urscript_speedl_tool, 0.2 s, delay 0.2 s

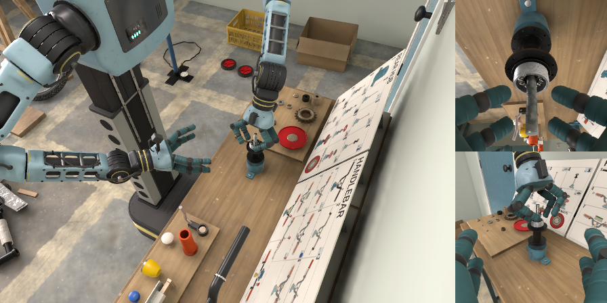R -131 731 570, 91 17 37, 37 1 -93, 112, tips 19 -66 131, 19 66 131, -19 66 131, -19 -66 131. L 18 773 598, -26 90 -35, 80 0 -60, 36, tips 19 26 110, 19 -26 110, -19 -26 110, -19 25 110. Base. Camera 905, -5 80 60, 100 7 0

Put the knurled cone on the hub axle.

speedl(in_tool([0.000, 0.000, 0.000, 0.00, 0.00, 0.00]), a=5) # right
rq_move(0) # right
set_thumb([0.000, 0.000, 0.000]) # right
set_index([0.000, 0.000, 0.000]) # right
set_middle([0.000, 0.000, 0.000]) # right
set_ring([0.000, 0.000, 0.000]) # right
speedl(in_tool([-0.035, 0.000, -0.140, 0.03, 0.02, 0.01]), a=5) # left
rq_move(174) # left
set_thumb([0.000, 0.000, 0.000]) # left
set_index([0.000, 0.000, 0.000]) # left
set_middle([0.000, 0.000, 0.000]) # left
set_ring([0.000, 0.000, 0.000]) # left
set_base([0.000, 0.000, 0.00])
